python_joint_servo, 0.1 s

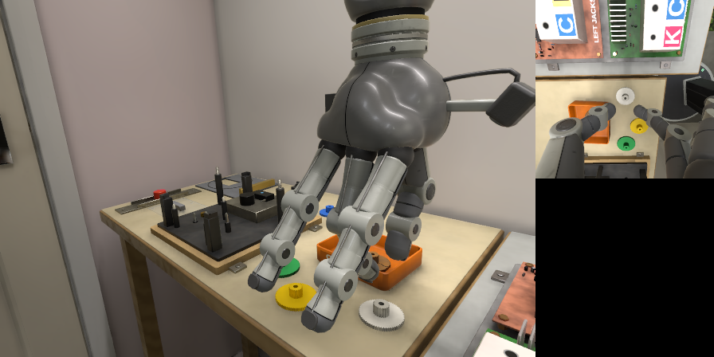R joints -17 39 -74 112 22 75 100, 428 -308 876, 0 0 -100, -96 29 0, 29, tips 0 -27 176, 30 125 157, 0 25 178, -30 125 157. Torso joints 625. Camera 138 -383 1028, 79 56 -25, 57 -82 -7
arm.servo_j([-0.297, 0.686, -1.299, 1.958, 0.390, 1.305, 1.740])
arm.gripper.move(0.029)
arm.move_thumb(0.000, -0.027, 0.176)
arm.move_index(0.030, 0.125, 0.157)
arm.move_middle(0.000, 0.025, 0.178)
arm.move_ring(-0.030, 0.125, 0.157)
torso.move(0.625)

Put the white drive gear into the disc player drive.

arm.servo_j([-0.291, 0.750, -1.316, 1.981, 0.468, 1.306, 1.862])
arm.gripper.move(0.030)
arm.move_thumb(0.000, -0.028, 0.176)
arm.move_ring(-0.030, 0.124, 0.157)
